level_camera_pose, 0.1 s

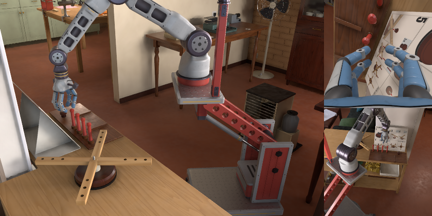R -450 643 1286, 0 100 0, -46 0 -89, 33, tips 18 -25 147, 18 25 147, -18 25 147, -18 -25 147. Base. Camera 1548, 0 45 89, 100 -1 0
R387661572500600500454500411033t500500500i500500500m500500500r500500500 B500500500

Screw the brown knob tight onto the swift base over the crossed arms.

R382663582500600500469500405033
